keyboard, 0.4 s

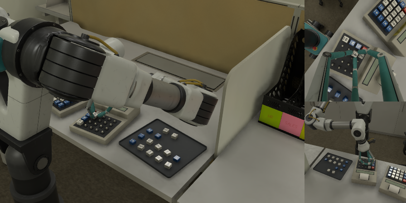R -207 763 1080, -26 95 15, 51 1 86, 19, tips 0 -16 199, 15 8 199, -14 7 199. Camera 821, 1 55 84, 100 -1 0

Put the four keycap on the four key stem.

> f2 w1 x15 index -1 1 -1
